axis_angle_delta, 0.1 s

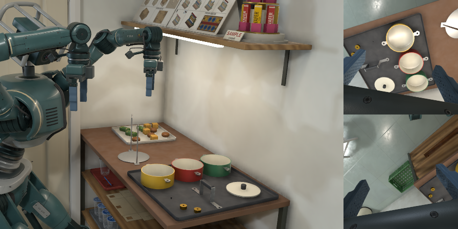R 289 -300 409, 0 0 -100, 0 100 0, 110. L 479 44 389, 0 0 -100, 0 100 0, 110. Base. Camera 603 -1577 725, -2 97 -26, 100 4 5

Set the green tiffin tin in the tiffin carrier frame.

right position: 0.0 0.0 0.0; rotation: -0.86 0.50 0.05 0.1
left position: -0.1 0.0 0.0; rotation: -0.37 -0.93 -0.03 0.1
base: 2.7 1.1 -5.0
